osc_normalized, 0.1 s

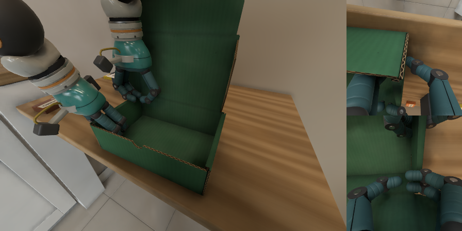R 479 169 69, 6 1 -100, 23 97 2, 5, tips 0 -12 129, 12 10 127, -12 11 128. L 407 214 22, 31 -16 -94, 23 97 -9, 4, tips 0 9 145, 12 -11 145, -12 -12 147. Base. Head 12 35. Camera 192 18 241, 80 17 -57, 21 -98 0

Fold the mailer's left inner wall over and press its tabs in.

[0.000, 0.000, 0.000, 0.000, 0.000, 0.000, 0.87, 0.000, 0.000, 0.000, 0.000, 0.000, 0.000, 0.000, 0.000, 0.000, 0.000, 0.000, 0.000, 0.000, 0.000, 0.000, 1.00, 0.000, 0.000, 0.000, 0.000, 0.000, 0.000, 0.000, 0.000, 0.000, 0.000, 0.000, 0.000, 0.000, 0.000]
